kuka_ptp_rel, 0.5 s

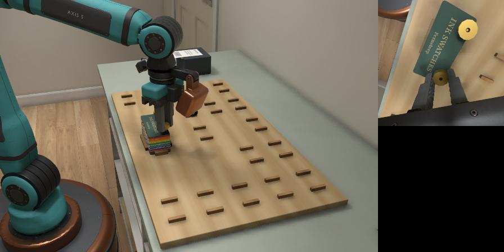R joints 9 -13 117 0 75 19, 510 -73 92, 0 0 -100, 47 88 0, 23. Camera 665 -916 565, -10 87 -49, 99 11 0

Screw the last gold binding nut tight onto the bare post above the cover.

PTP_REL {A1 -0.05, A2 -0.15, A3 0.14, A4 -0.10, A5 -0.20, A6 60.40}
GRIP(11.0)
